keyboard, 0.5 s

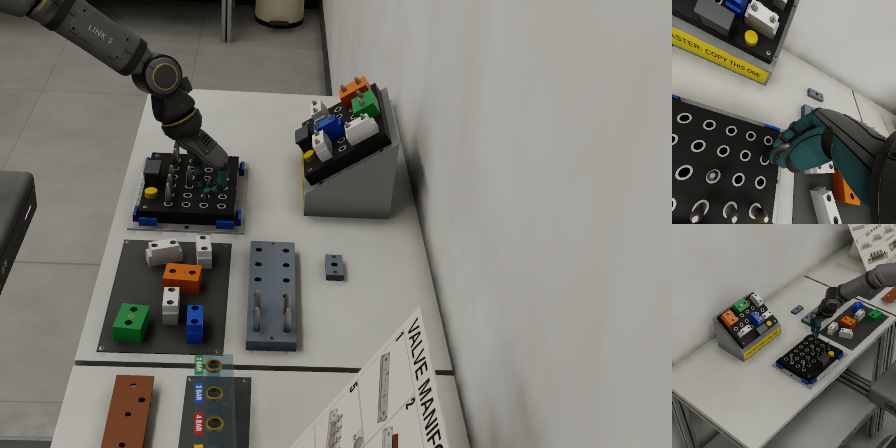R -151 808 1324, -13 97 22, 91 21 -36, 2, tips 12 32 104, 18 49 105, 4 44 104. Base. Camera 880, 4 55 84, 100 -8 0

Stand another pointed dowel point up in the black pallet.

> d1 f1 x2
